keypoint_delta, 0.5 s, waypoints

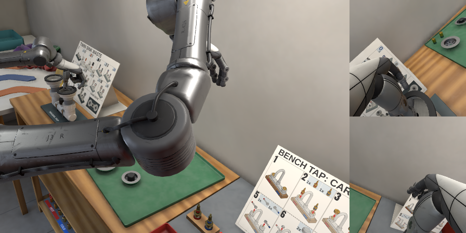R 79 353 770, 0 100 0, 89 0 47, 104, tips 9 -10 133, 25 112 135, 7 113 135, -11 113 131. L -430 664 1319, 0 100 0, -88 0 -47, 11, tips 16 -31 123, 18 -70 124, 6 -47 80, -11 -43 71. Base. Camera 843, 3 51 86, 100 -5 0

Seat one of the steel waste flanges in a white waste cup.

R500500500 L511473491505500503497499498t500500500i500500500m500500500r500500499 B500500500
